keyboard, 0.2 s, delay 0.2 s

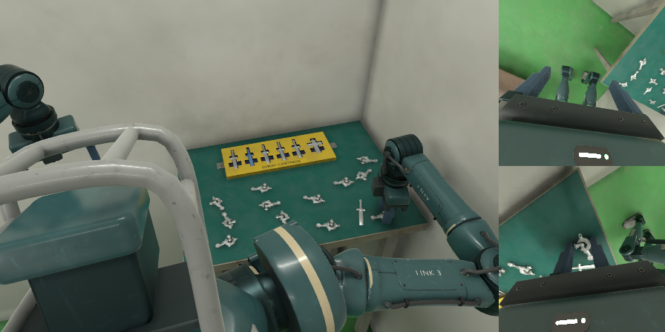R 287 759 603, 0 100 1, -7 1 -100, 32. L -395 511 529, 0 100 0, 89 0 45, 110. Base. Camera 773, -5 69 72, 100 7 0

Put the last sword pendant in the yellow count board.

R> z12
